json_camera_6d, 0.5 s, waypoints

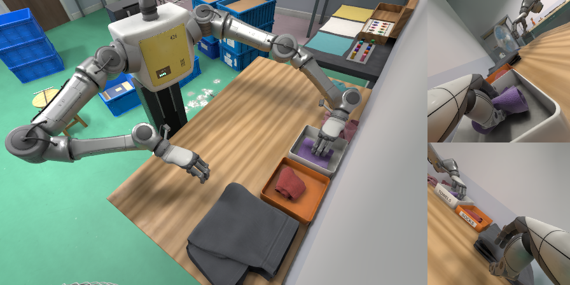R -52 112 784, 41 69 59, 80 4 -60, 40, tips 14 23 134, 25 79 135, 7 79 135, -11 79 132. L 433 33 916, -13 81 57, 57 -40 71, 7, tips 17 -42 134, 25 -65 136, 6 -65 136, -12 -60 132. Base. Camera 1601, -7 -63 -78
{"right": {"position": [-0.052, 0.112, 0.784], "rotation": [0.440, -0.718, 0.539, 0.797, 0.037, -0.603], "gripper": 0.040, "thumb": [0.014, 0.023, 0.134], "index": [0.025, 0.079, 0.135], "middle": [0.007, 0.079, 0.135], "ring": [-0.011, 0.079, 0.132]}, "left": {"position": [0.433, 0.033, 0.916], "rotation": [-0.808, -0.419, 0.413, 0.574, -0.404, 0.713], "gripper": 0.007, "thumb": [0.017, -0.042, 0.134], "index": [0.025, -0.065, 0.136], "middle": [0.006, -0.065, 0.136], "ring": [-0.012, -0.060, 0.132]}, "base": [0.000, 0.000, 0.000]}

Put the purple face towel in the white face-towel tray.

{"right": {"position": [-0.052, 0.112, 0.784], "rotation": [0.440, -0.719, 0.538, 0.797, 0.037, -0.603], "gripper": 0.040, "thumb": [0.014, 0.022, 0.134], "index": [0.025, 0.079, 0.135], "middle": [0.007, 0.079, 0.135], "ring": [-0.011, 0.079, 0.131]}, "left": {"position": [0.439, 0.028, 0.922], "rotation": [-0.808, -0.419, 0.413, 0.574, -0.403, 0.713], "gripper": 0.000, "thumb": [0.017, -0.046, 0.132], "index": [0.024, -0.060, 0.134], "middle": [0.006, -0.063, 0.135], "ring": [-0.012, -0.063, 0.132]}, "base": [0.000, 0.000, 0.000]}
